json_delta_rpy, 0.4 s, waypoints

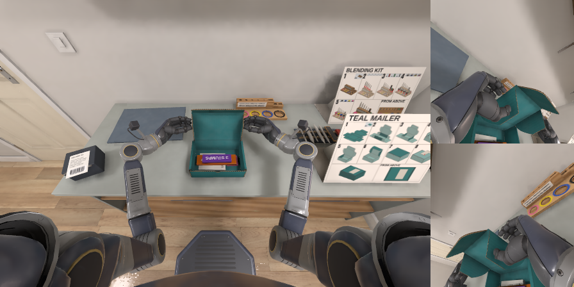R 543 -132 182, 19 98 -4, 98 -19 -10, 32, tips 16 24 124, 21 70 125, 4 70 125, -12 71 121, -27 73 109. L 540 113 181, 21 -98 -4, -97 -21 11, 32, tips 15 -24 124, 21 -70 126, 4 -71 125, -13 -71 122, -28 -73 109. Base. Head 0 52. Camera 107 0 606, 62 0 -79, 0 -100 0

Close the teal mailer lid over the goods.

{"right": {"position": {"x": -5.3, "y": 2.7, "z": -9.4}, "rotation": {"roll": 1.1, "pitch": 0.0, "yaw": 11.0}, "grip": 0.35, "thumb": {"thumb_x": 0.3, "thumb_y": -2.6, "thumb_z": 0.2}, "index": {"index_x": 0.0, "index_y": 0.6, "index_z": -0.3}, "middle": {"middle_x": 0.0, "middle_y": 0.2, "middle_z": 0.5}, "ring": {"ring_x": 0.0, "ring_y": 0.1, "ring_z": 0.1}, "little": {"little_x": 0.0, "little_y": -0.2, "little_z": 0.0}}, "left": {"position": {"x": -3.7, "y": -4.1, "z": -9.4}, "rotation": {"roll": -1.5, "pitch": 0.0, "yaw": -11.4}, "grip": 0.35, "thumb": {"thumb_x": 0.4, "thumb_y": 1.9, "thumb_z": 0.3}, "index": {"index_x": 0.0, "index_y": -0.2, "index_z": 0.0}, "middle": {"middle_x": 0.0, "middle_y": -0.5, "middle_z": -0.3}, "ring": {"ring_x": 0.0, "ring_y": 0.1, "ring_z": 0.0}, "little": {"little_x": 0.0, "little_y": 0.2, "little_z": 0.0}}, "base": {"forward": 0.1, "left": 0.0, "turn_left": 0.0}}
